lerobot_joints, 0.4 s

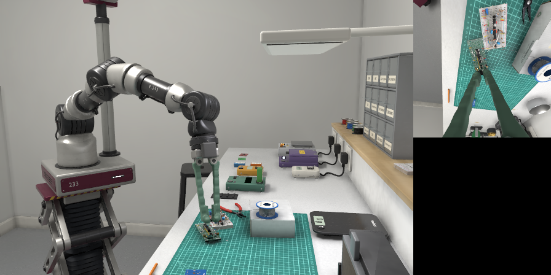R joints 0 63 29 50 -39 61 45, 793 106 62, 26 -9 -96, 30 96 -1, 6. Torso joints 168. Camera 1483 -358 390, -82 54 -17, 56 83 -2
{"j1.pos": 0.4, "j2.pos": 62.5, "j3.pos": 29.4, "j4.pos": 49.8, "j5.pos": -39.3, "j6.pos": 60.7, "j7.pos": 44.8, "grip.pos": 6, "t1.pos": 168.4}

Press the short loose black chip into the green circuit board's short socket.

{"j1.pos": 0.3, "j2.pos": 63.6, "j3.pos": 28.8, "j4.pos": 50.3, "j5.pos": -39.5, "j6.pos": 59.2, "j7.pos": 45.2, "grip.pos": 4, "t1.pos": 168.4}
